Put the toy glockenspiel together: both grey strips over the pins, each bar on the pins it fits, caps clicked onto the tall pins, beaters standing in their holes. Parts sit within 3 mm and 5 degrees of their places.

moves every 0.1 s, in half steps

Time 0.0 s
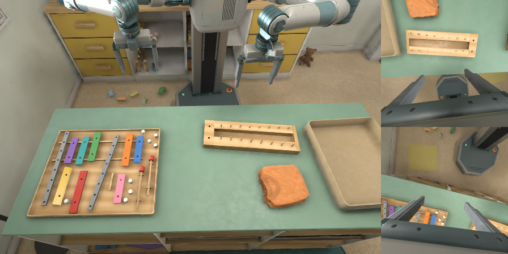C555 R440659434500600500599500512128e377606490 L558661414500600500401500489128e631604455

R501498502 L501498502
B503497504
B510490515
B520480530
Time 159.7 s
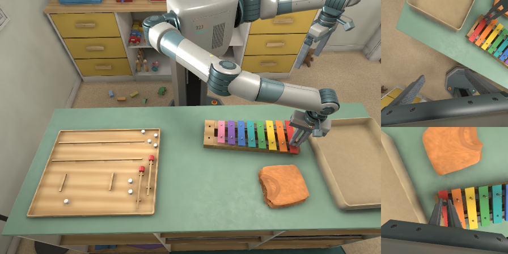C555 R604705369500600500409500540015e521629391 L623661450500600500421500439128e670619515

R498506501
hold
hold
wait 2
R498500501500500500510
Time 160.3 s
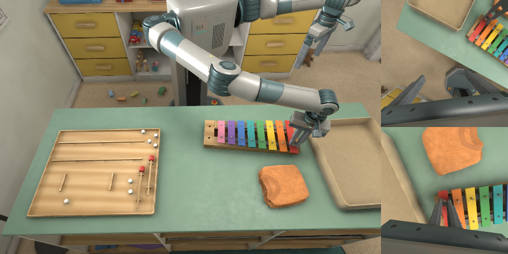C555 R604705369500600500409500540015e521629391 L623661450500600500421500439128e670619515

R498500501500500500507
hold
R496496501
R496490501
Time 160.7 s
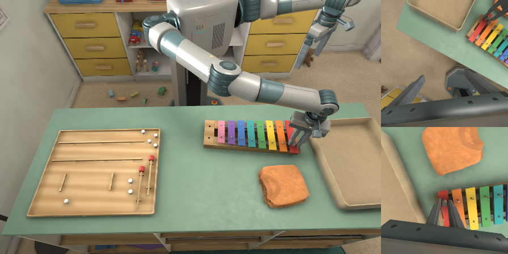C555 R604705369500600500409500540022e522630391 L623661450500600500421500439128e670619515

R496480501
R498472501
R498470501
R498474501
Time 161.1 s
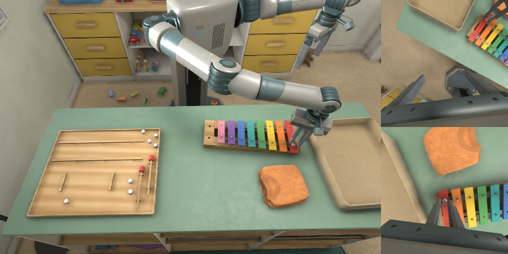C555 R604702369500600500409500540022e521628391 L623661450500600500421500439128e670619515

hold
R498492501
hold
R498498501500500500478
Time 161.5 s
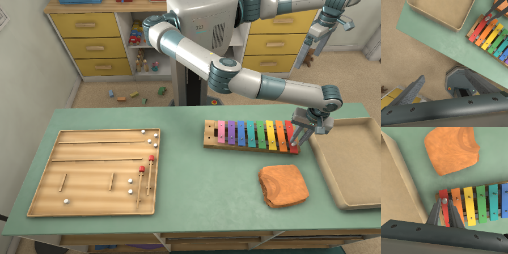C555 R604700369500600500409500540022e522627391 L623661450500600500421500439128e670619515

hold
hold
hold
R498502501
R498512501
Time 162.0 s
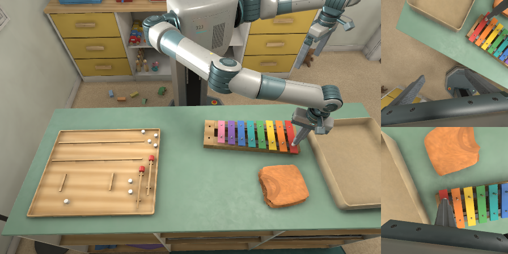C555 R604700369500600500409500540000e522627391 L623661450500600500421500439128e670619515

R498522501
R496526501
R496526501
hold
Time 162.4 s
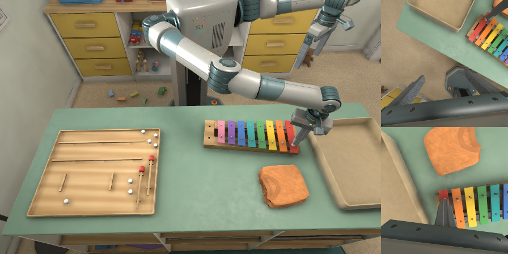C555 R604702369500600500409500541000e522628391 L622660450500600499421500439128e670619515

hold
hold
hold
R496504501
R490484499
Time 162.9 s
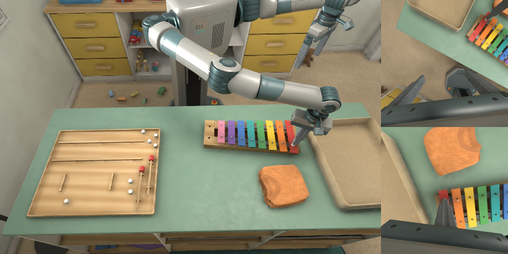C555 R604702369500600500409500541000e522628391 L623661450500600500421500439128e670619514

R463462492500496500500
R428444482500494500500
R393452474501490498500
R374474468501490498525e379466434
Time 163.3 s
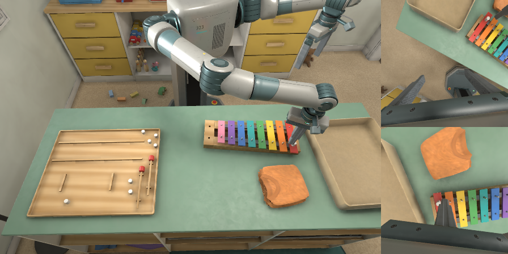C555 R595695366500600500407500538000e511622384 L623661450500600500421500439128e670619514

R365496464500488500500
R361502463502488501500
R360504464502488501500
R360502464502488501500
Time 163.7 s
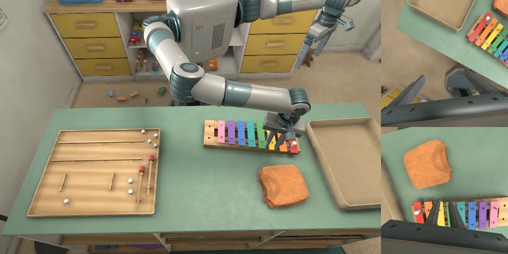C555 R572695360501600500405501531025e488618374 L623661450500600500421500439128e670619515

R361502463499488502500
R361502463499488502500
R361502463501488502500
R363502463502488501500
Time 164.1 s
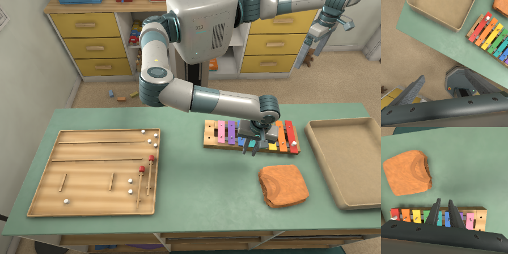C555 R548696353500600499403500524025e465618370 L623661450500600500421500439128e670619515

R363504463502488501500
R361504463500488500500
R361504463500488500500e383504508
R361502463500488500500
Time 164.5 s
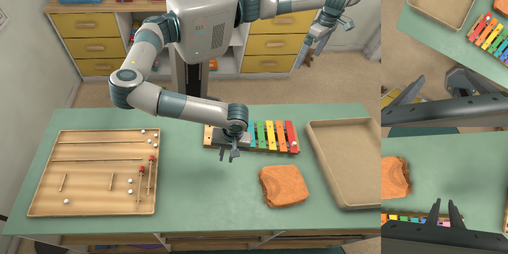C555 R525697346501600500401501517025e443619370 L623661450500600500421500439128e670619515

R363502463501488502500
R363502463501488502500
R363502463499488502500
R363502463500488500500
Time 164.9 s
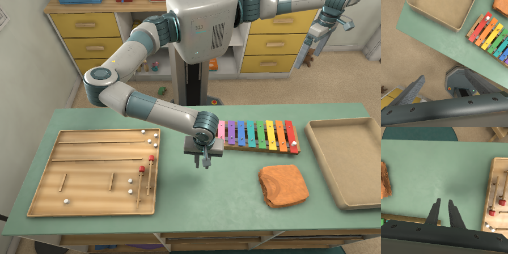C555 R504697341500600500401500511025e424621374 L623661450500600500421500439128e670619515

R362502465500488500500
R363504463500488500500e413512536
R363504463499488502500e419510537
R363502463499488502500e424508539
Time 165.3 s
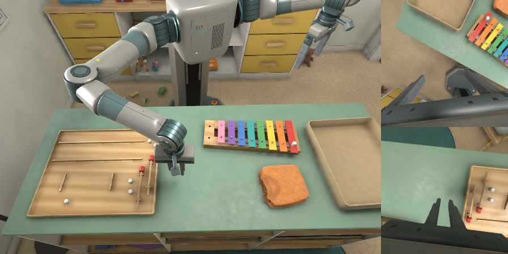C555 R478698333501600500400501502025e407623380 L622661450500600500421500439128e670619515

R363502463499488502500
R363504463500488500500
R365502464500488500500
R367506464500488500500
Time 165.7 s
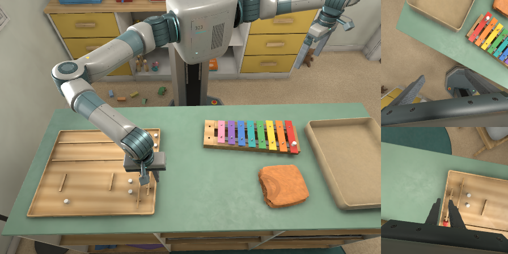C555 R454699327501600500400501495025e394626387 L622661450500600500421500439128e670619515

R374518466499490502500
R390532471499492502500
R424544481499494502500
R459548490e492514506
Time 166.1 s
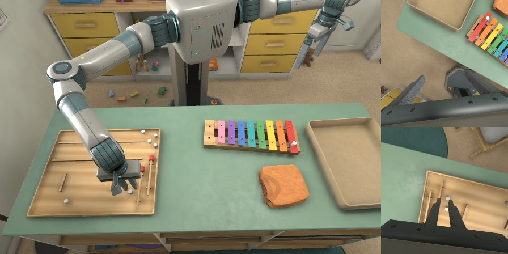C555 R435704321500600501401501490025e388630392 L622660450500600500421500439128e670619515

R488536499
hold
hold
hold
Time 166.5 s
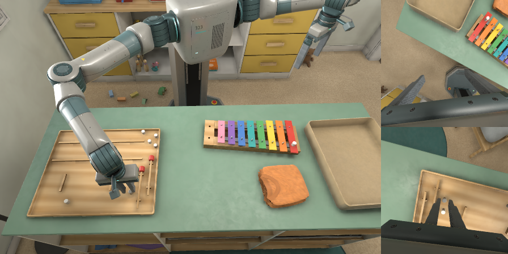C555 R433709321500600501401500489025e388631392 L622661449500600500421500439128e670619515

hold
R499512502498500499500
R499528502
R499540504
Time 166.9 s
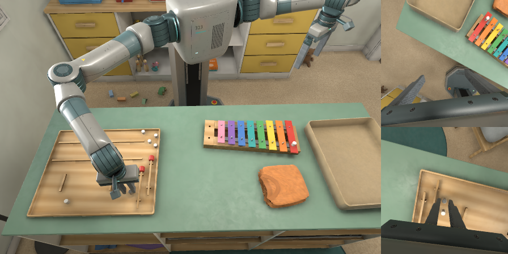C555 R433711321500600500401500489025e387631392 L622661450500600500421500439128e670619515

R499540502
R499526502
hold
hold
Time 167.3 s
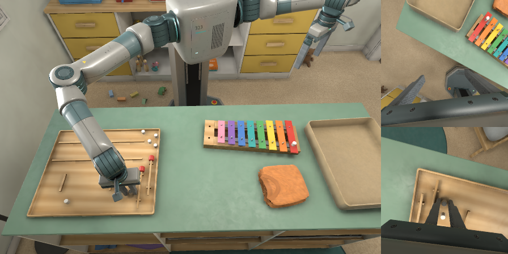C555 R433716321500600500401500489025e388633392 L622661449500600500421500439128e670619515

hold
R499496502500500500484
hold
hold
R501498502
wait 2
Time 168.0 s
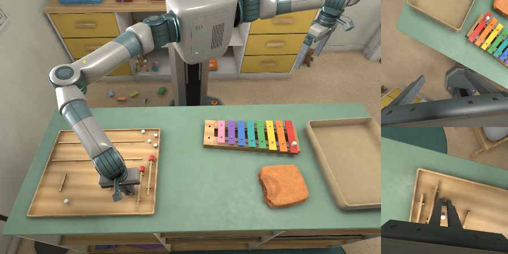C555 R433716321500600500401500489015e388633392 L622661450500600500421500439128e670619515

R499478502
R501454502
R505420504
R513404506
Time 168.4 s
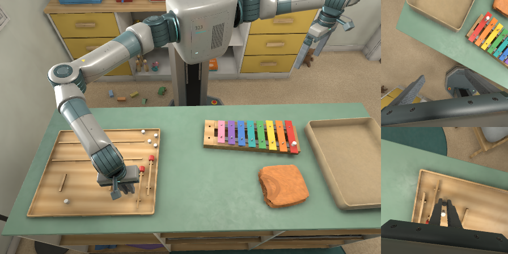C555 R434710321500600500401500489015e387632392 L622661449500600500421500439128e670619515

R540402513500502500500e515462492
R570418524500504500500e525462484
R602446535
R621472541500506500500
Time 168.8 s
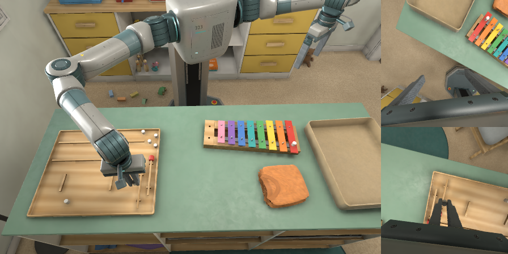C555 R441697323500600499400500490015e390626391 L622660450500600500421500439128e670619515

R631490544502506501500
R635496545502506501500
R635496545500506500500e573486456
R635496545501506498500e576480459
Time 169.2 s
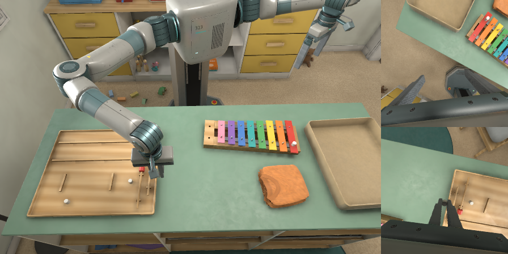C555 R466695331499600500400499494015e400623384 L622661449500600500421500439128e670619515

R635496545501506498500
R635496545501506498500
R635496545501506498500
R633496544501506498500
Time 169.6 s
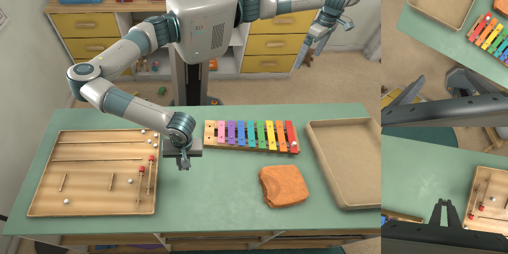C555 R490694338499600500400499498015e414620377 L623661450500600500421500439128e670619515

R633496544501506498500
R633496544500506500500e611488469
R633498544500508500500e613488474
R634498542e618486480
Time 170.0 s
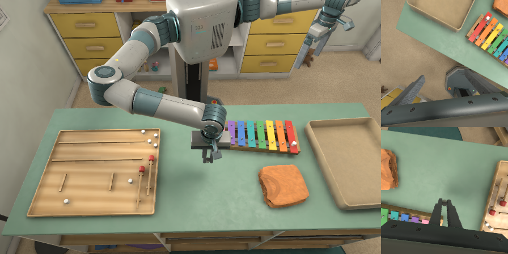C555 R510694344500600500400500501015e432618372 L623661450500600500421500439128e670619515

R633498544499506498500
R633496544499506498500
R631496544498508499500
R632496542500506500500
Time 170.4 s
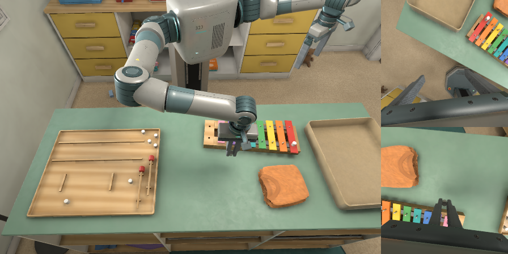C555 R536694353500600500400500506015e453617370 L623661450500600500421500439128e670619515

R634496542500506500500
R633496544501506498500
R633496544499506498500
R631496544499506498500
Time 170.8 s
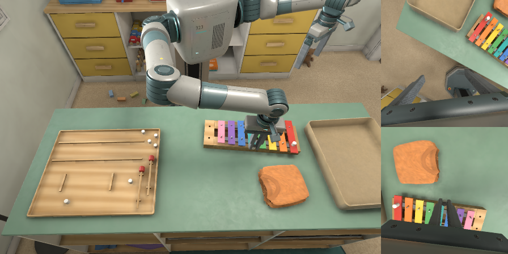C555 R559693360499600500400499509015e476617371 L623661450500600500421500439128e670619515

R631496544499506498500
R629498543499506498500
R626506540499506498500
R612516536498506499500
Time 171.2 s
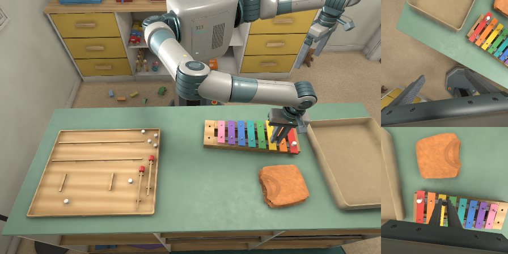C555 R579693366499600500401499513015e498619378 L623661450500600500421500439128e670619515

R580532527
R543540516
R513532506
hold
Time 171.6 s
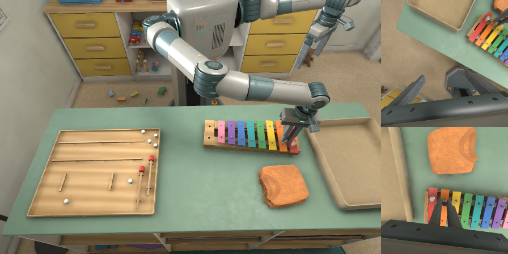C555 R593699370499600499401499515015e509623383 L623661450500600500421500439128e670619515

R498502499501500498500
hold
hold
R497498503
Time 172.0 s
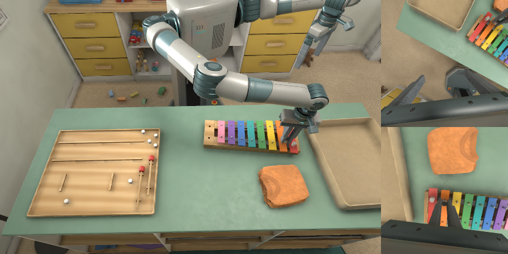C555 R593700370500600500401500515015e509624383 L623661450500600500421500439128e670619515

R495502503
R495506503
R498508501
R498510501
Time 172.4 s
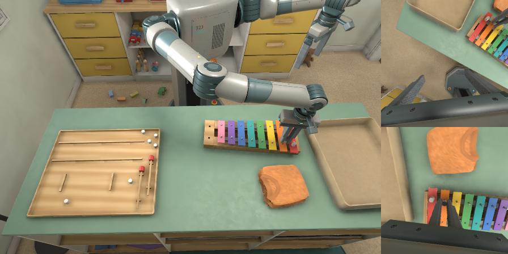C555 R593701370500600500401500515015e509624383 L623661450500600500421500439128e670619515

R498510501
R498510501
R498510501
R498512501
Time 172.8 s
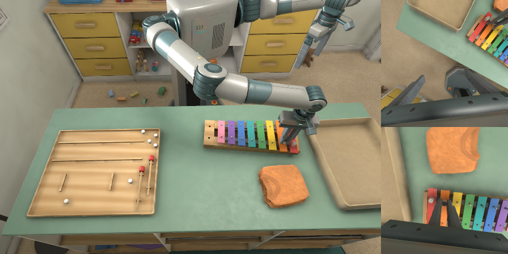C555 R593703370500600500401500515015e509625383 L623661450500600500421500439128e670619515

R498514501
R498510501
hold
hold
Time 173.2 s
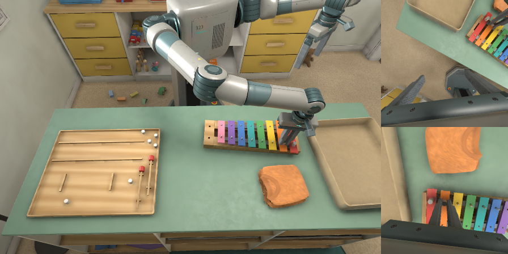C555 R593705370500600500401500515015e509627383 L623661450500600500421500439128e670619515

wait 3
R496498501
hold
R496498499
hold
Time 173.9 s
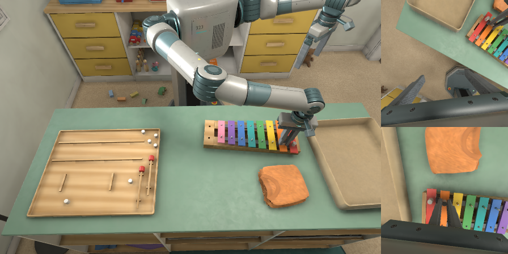C555 R593705370500600500401500515015e509627382 L623661450500600500421500439128e670619515

hold
R496498501500500500510
R496498501500500500507
hold
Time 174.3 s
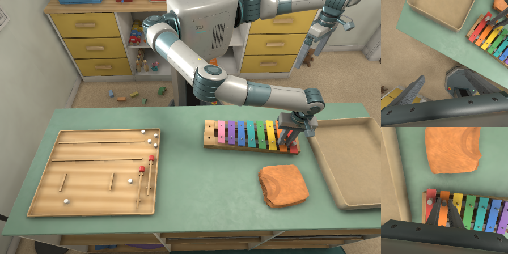C555 R593705370500600500401500515022e509627382 L623661450500600500421500439128e670619515

R498498501
R499496502
R499488502
R498478501
R498470501
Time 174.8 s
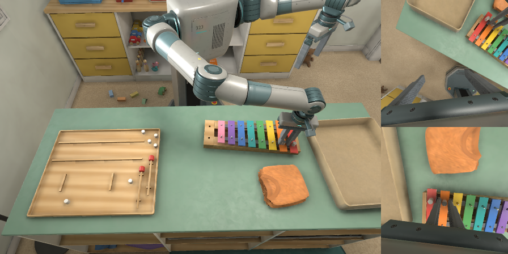C555 R593704370500600500401500515022e509626382 L623661450500600500421500439128e670619515

R498470501
R498478501
hold
hold
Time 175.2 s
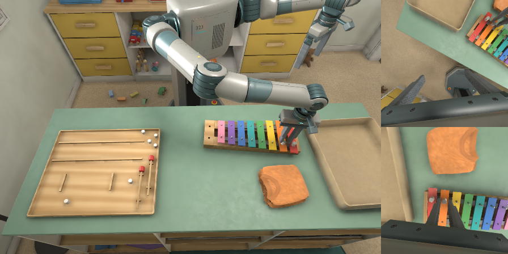C555 R593700370500600500401500515022e509624383 L623661450500600500421500439128e670619515

R498498501500500500478
hold
R498498501
hold
R498500501
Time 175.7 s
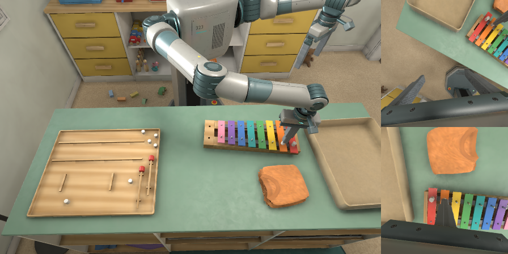C555 R593700370500600500401500515000e509624383 L623661450500600500421500439128e670619515

R498508501
R498518501
R498524501
R498526501
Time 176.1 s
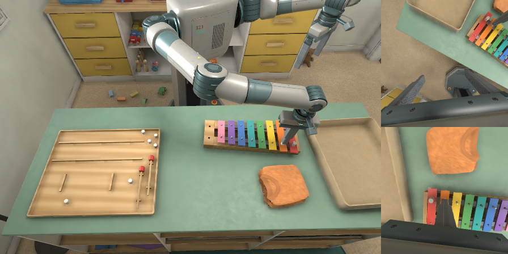C555 R593702370500600500401500515000e509625383 L623661450500600500421500439128e670619515

R498524501
hold
hold
R496504501
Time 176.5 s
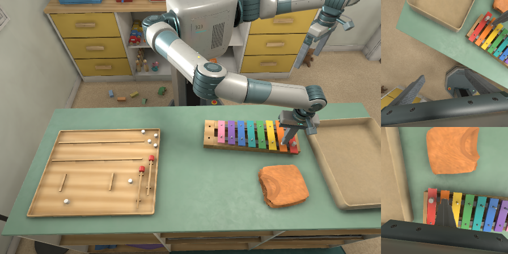C555 R593702370500600500401500515000e509625383 L623661450500600500421500439128e670619515

R488482499e494486498
R461460491500498500500e465466486
R428444482500496500500
R393452474501494498500
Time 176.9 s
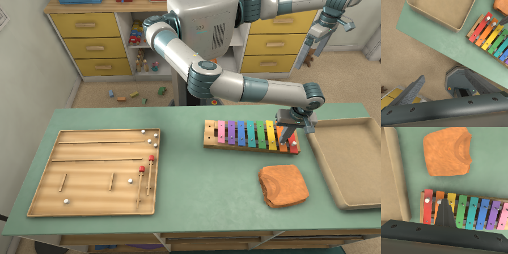C555 R586696368500600500401500513000e504621381 L623661450500600500421500439128e670619515

R371476470501492498500
R362494465500490500500
R360502464500490500525
R361502463501490502500
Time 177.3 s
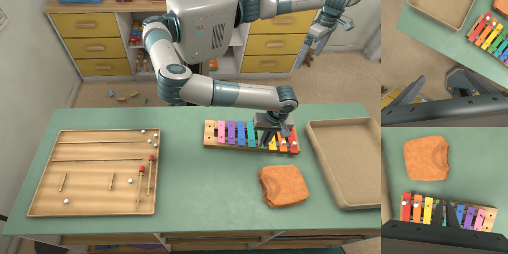C555 R563695362501600499400501508023e481617373 L623661450500600500421500439128e670619515

R360502464502492501500
R360502464502490501500
R360502464500490500500
R358502464499490502500
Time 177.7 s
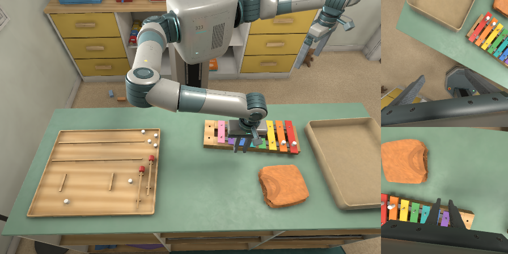C555 R540696355501600499400501502025e458618369 L623661450500600500421500439128e670619515

R360502464499492502500e378502505
R360502464501492502500
R361500463502492501500
R361502463502490501500
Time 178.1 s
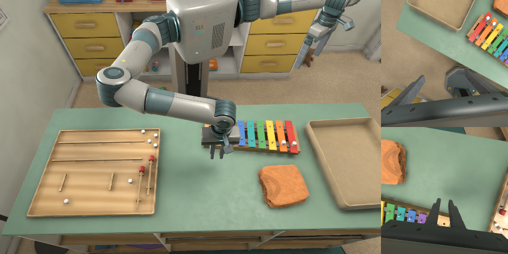C555 R516696349500600500400500497025e436618371 L623661450500600500421500439128e670619515

R361502463500490500500
R360502464499490502500
R360502464499490502500e396512535
R360502464499490502500e402512539
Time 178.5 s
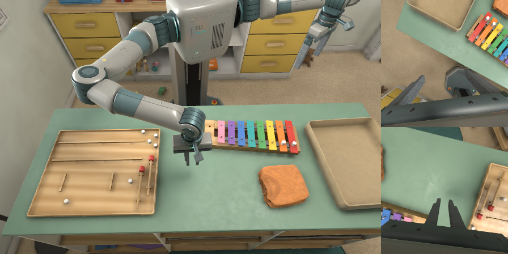C555 R492697343500600500400500491025e416621376 L623661450500600500421500439128e670619515

R361502463500492500500e407508542
R363502463500492500500e413512544
R363502463500492500500
R362500465499490502500
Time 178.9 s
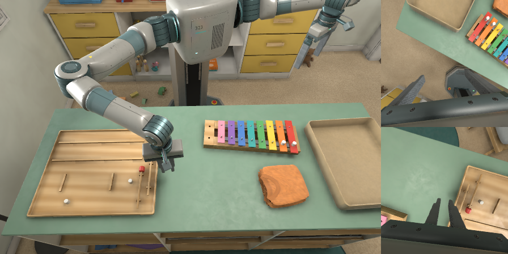C555 R468697336501600500401501486025e400623384 L623661450500600500421500439128e670619515

R360502464499490502500
R362502465499490502500
R362502465499492502500
R362500465499492502500
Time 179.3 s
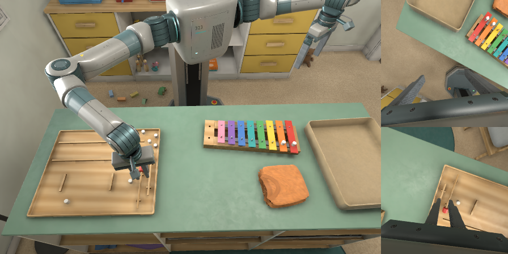C555 R445698330500600500402500480025e388627392 L622660450500600500421500439128e670619515

R363500463500492500500e459508534
R362502465500490500500
R362502465498490501500
R362502465498490501500
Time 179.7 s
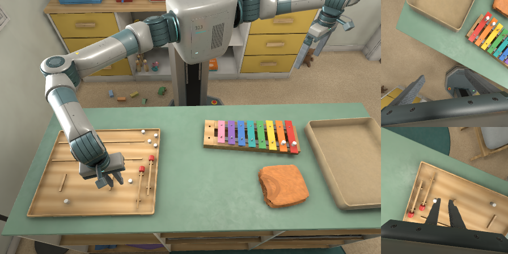C555 R421699323501600500403501474025e381629398 L622661450500600500421500439128e670619515

R362502465499490502500
R363500463499490502500
R363500463499492502500
R363500463498492501500e507502491
